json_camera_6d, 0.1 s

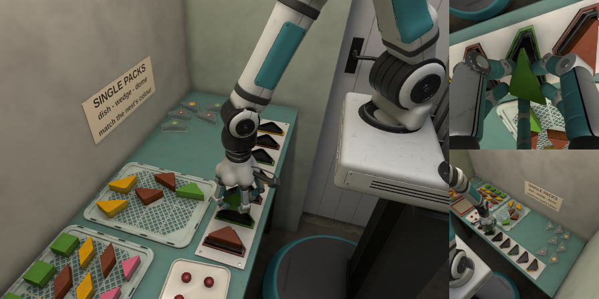R 31 130 788, 0 78 62, -100 0 0, 43, tips 0 -29 146, 27 -9 145, 18 24 146, -17 24 146, -27 -9 146. Base. Camera 662, 0 -78 -62
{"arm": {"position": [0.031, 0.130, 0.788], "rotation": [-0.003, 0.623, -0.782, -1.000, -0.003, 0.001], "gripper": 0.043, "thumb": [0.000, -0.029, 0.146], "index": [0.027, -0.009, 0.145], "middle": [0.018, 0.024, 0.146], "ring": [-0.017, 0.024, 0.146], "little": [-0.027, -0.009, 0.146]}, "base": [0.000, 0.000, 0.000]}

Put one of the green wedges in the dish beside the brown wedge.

{"arm": {"position": [0.033, 0.131, 0.789], "rotation": [-0.015, 0.624, -0.781, -1.000, -0.010, 0.012], "gripper": 0.029, "thumb": [0.000, -0.026, 0.145], "index": [0.026, -0.009, 0.145], "middle": [0.015, 0.021, 0.144], "ring": [-0.015, 0.020, 0.144], "little": [-0.026, -0.008, 0.146]}, "base": [0.000, 0.000, 0.000]}
